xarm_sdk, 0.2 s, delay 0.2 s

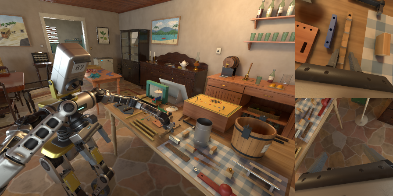R 417 -179 319, 53 11 -84, 21 -98 0, 110. L 570 488 18, 25 48 -84, 89 -46 0, 32. Base. Camera 743 -503 729, -34 86 -39, 92 38 2
right.set_servo_cartesian([416.6, -179.4, 319.0, 179.9, -32.7, 12.2])
right.set_gripper_position(850)
left.set_servo_cartesian([569.8, 487.8, 17.6, 179.7, -32.9, 63.0])
left.set_gripper_position(247)
base.move(0.0, 0.0, 0.0)

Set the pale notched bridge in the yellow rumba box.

right.set_servo_cartesian([416.5, -179.4, 319.0, 179.9, -32.7, 12.2])
left.set_servo_cartesian([569.9, 487.7, 18.4, 179.7, -32.9, 63.0])
left.set_gripper_position(0)
base.move(0.1, 0.0, 0.0)
